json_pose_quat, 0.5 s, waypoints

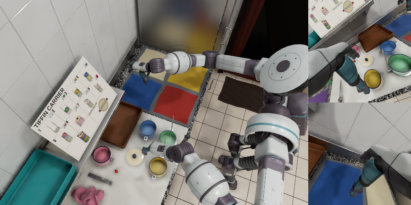R 900 -54 157, 13 -4 -99, 95 -29 13, 119, tips 21 -14 152, 30 130 154, 6 130 155. L 553 433 228, 0 -1 -100, -100 -2 0, 119, tips 22 14 151, 30 -126 155, 6 -130 155. Base. Camera 411 849 1519, 19 -47 -86, -92 -38 0
{"right": {"position": [0.900, -0.054, 0.157], "rotation": [0.052, 0.803, 0.592, 0.041], "gripper": 0.119, "thumb": [0.021, -0.014, 0.152], "index": [0.030, 0.130, 0.154], "middle": [0.006, 0.130, 0.155]}, "left": {"position": [0.553, 0.433, 0.228], "rotation": [0.002, 0.715, -0.699, 0.002], "gripper": 0.119, "thumb": [0.022, 0.014, 0.151], "index": [0.030, -0.126, 0.155], "middle": [0.006, -0.130, 0.155]}, "base": [0.000, 0.000, 0.000]}

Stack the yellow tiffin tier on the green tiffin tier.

{"right": {"rotation": [0.053, 0.803, 0.592, 0.041]}, "left": {"position": [0.550, 0.437, 0.052], "rotation": [0.001, 0.715, -0.699, 0.002], "index": [0.030, -0.130, 0.153]}}
